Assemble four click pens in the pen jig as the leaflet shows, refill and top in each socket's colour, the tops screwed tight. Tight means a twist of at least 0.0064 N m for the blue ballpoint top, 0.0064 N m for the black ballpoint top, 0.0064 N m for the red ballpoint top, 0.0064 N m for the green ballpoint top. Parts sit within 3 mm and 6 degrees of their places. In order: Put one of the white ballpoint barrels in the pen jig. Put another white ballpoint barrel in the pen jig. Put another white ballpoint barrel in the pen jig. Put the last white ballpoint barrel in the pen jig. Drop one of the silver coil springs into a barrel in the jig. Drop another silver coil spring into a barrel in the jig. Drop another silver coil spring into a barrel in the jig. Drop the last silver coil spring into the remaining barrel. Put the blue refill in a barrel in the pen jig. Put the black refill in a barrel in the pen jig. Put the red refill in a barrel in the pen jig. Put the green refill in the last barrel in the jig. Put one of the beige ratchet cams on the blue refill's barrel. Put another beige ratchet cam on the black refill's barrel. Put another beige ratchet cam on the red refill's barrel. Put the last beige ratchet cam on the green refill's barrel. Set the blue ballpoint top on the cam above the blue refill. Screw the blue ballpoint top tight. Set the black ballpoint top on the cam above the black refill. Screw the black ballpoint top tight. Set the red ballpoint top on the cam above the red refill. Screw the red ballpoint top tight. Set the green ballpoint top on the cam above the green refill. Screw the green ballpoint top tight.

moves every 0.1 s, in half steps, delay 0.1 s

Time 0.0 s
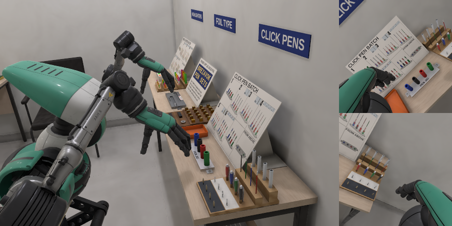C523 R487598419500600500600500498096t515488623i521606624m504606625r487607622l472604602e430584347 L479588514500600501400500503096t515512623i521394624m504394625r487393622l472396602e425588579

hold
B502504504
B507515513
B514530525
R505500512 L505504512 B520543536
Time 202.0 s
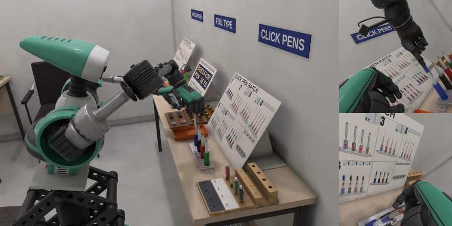C523 R515619522503600501577498436023t514520624i515572625m506544567r490541561l478540554e474559455 L500625560551574455437567540008t515465625i521442625m504441626r488441622l472439610e384598623

R521482422498510500500m500500504r500500502l500500502e497486441
R527498406498512500500e498490431
R530500401498512500500r500500502e497494425
R530498397498512500500r500500502l501500501e497498423
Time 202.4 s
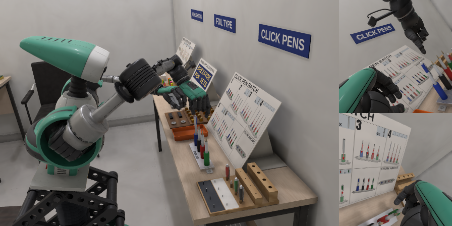C523 R519614508504600500573498432030t515515624i515578625m506544574r490541564l478540558e473556444 L500626560551574455437567540008t515465625i521442625m504441626r488441622l472439610e384599623

R528500395498512502500r500500502e495504425
R528500395498512502500e490504426
R528502395498512500500l500499501e488508430
R528500397498512500500e486508432
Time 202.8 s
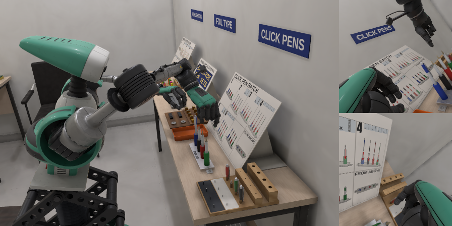C523 R525614487503600500567498426030t515516624i515578625m506544574r490540566l479540559e472556428 L500625560551574455437567540008t515465625i521442625m504441626r488441622l472439610e384599623

R528500397498510500500e485512436
R530498397498512500500e483512440
R528502395496512502500e482514446
R530500397496512502500e480514447
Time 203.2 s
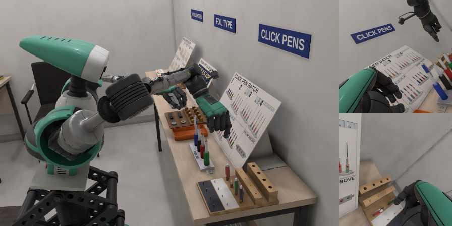C523 R531614466503600499561497421030t515516624i515578625m506544574r490540566l478539560e469558414 L500625560551574455437567540008t515465625i521442625m504441626r488441622l472439610e384598623

R528500397498512500500e480516449
R528502397498514500500e483518456
R528508399496516500500
R526532410e495540459
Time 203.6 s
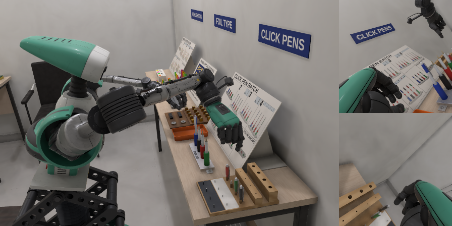C523 R537614445502600497554496416030t515516624i515578625m506544574r490540566l478539560e465561404 L500625560551574455437567540008t515465625i521442625m504441626r488441622l472439610e384599623

R520560428498504500500
R511580455
R504582480
R500570496
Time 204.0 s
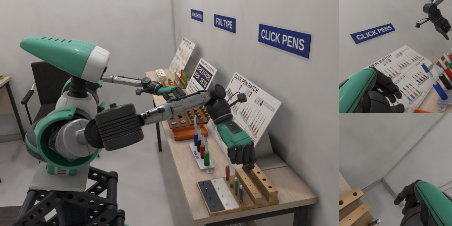C523 R542624430502600496550495414030t515516624i515578625m506544574r490540566l478539560e464569397 L500625559551574455437567540008t515465625i521442625m504441626r488441622l472439610e384599623

R500548500e509530493
R500524500
R498510500
hold
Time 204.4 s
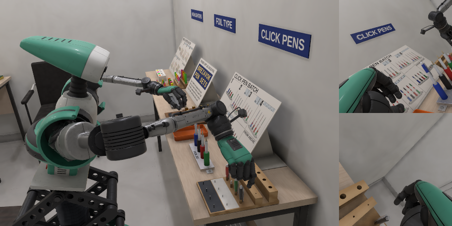C523 R542635429502600496550495414030t515516624i515578625m506544574r490540566l478539560e466575396 L500625560551574455437567540008t515465625i521442625m504441626r488441622l472439610e384599623

hold
hold
R500512498500502500500t501505501i500496501
R498526498
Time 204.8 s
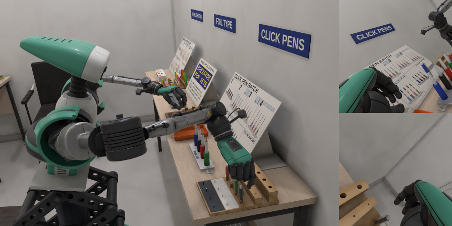C523 R542635430502600496550495414030t515516624i515578625m506544574r490540566l478539560e466575395 L500625560551574455437567540008t515465625i521442625m504441626r488441622l472439610e384599623

R498534498t500504500i500496500
R498532500t500505500i500494500
R500522500t500505500i500494500
R500512500t500504500i500495500
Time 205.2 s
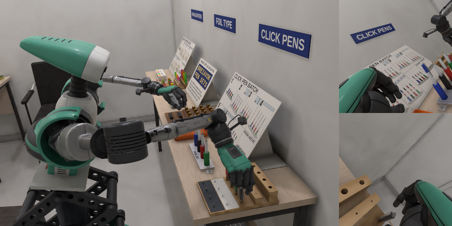C523 R542642429502600496550495413021t515522624i515571626m506544574r490540566l478539560e467577395 L500625560551574455437567540008t515465625i521442625m504441626r488441622l472439610e384599623

R500504500t500504500i500494500
Rt500505500i500494500
R498500500i500494500
Rt499505500i500493500
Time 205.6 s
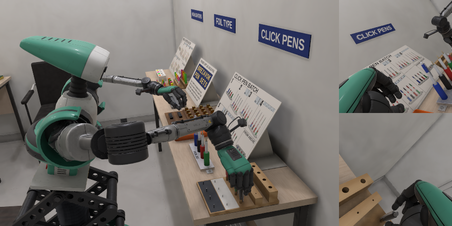C523 R542643429502600496550495413012t515527625i515564626m506544574r490540566l478539560e467578396 L500625560551574455437567540008t515465625i521442625m504441626r488441622l472439610e384599623

Rt499505500i500494500
Rt500505500i501493500
Rt500505500i501493500
Rt500505500i501493500
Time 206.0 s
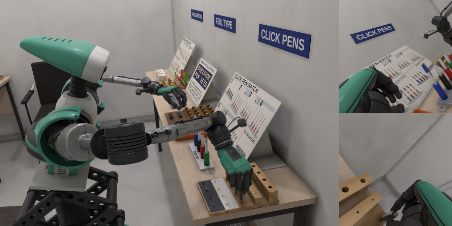C523 R542643429502600496550495413002t515533625i516557626m506544574r490540566l478539560e467578395 L500625560551574455437567540008t515465625i521442625m504441626r488441622l472439610e384599623

Rt500503499i500495498
Rt501507497i501492496m500500498r500500498l501501498
R500496500t501511496i502490496m500500497r500500497
R500490500m500500497l501501497
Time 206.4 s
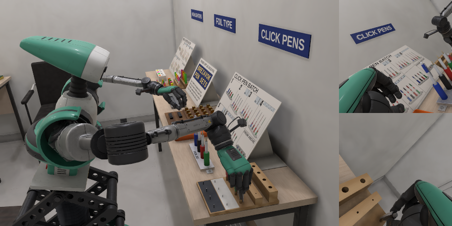C523 R542643429502600496550495413001t515533624i516555625m506544573r490540565l479539559e467578395 L500625560551574455437567540008t515465625i521442625m504441626r488441622l472439610e384599623

R500472500500492500500m500500497r500500497
R500454500500482500500m500500497r500500497l500500498
R500434500500470500500t502510497m500500497l500500498
R498420500500464500500m500500497r500500497l500500498e465480474
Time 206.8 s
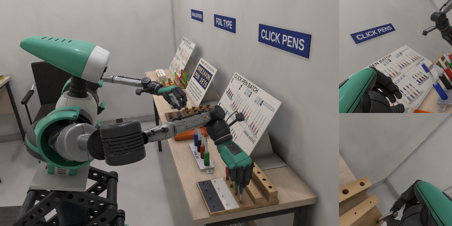C523 R542636429503600496557495418000t514534624i517555626m506544569r490540561l479540556e465577394 L500625560551574455437567540008t515465625i521442625m504441626r488441622l472439610e384599623

R498410504502462500500
R497406512502464500500m500500497r500501497l500501498
R491420529502464500500
R487436545500464500500m500500497r500501498l500501498
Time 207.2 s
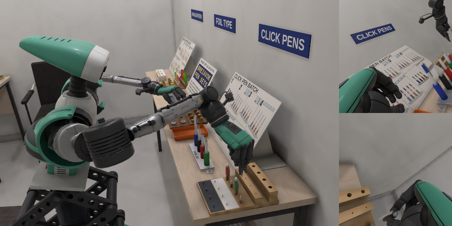C523 R541618431504600497576495435000t515534624i516555626m507544566r490541558l478541553e459573389 L500625560551574455437567540008t515465625i521442625m504441626r488441622l472439610e384598623

R486458551500464500500
R486476553500464500500e494492499
R483490556502466500500m500501499r500501499l500501499e496490502
R480496566502466500500
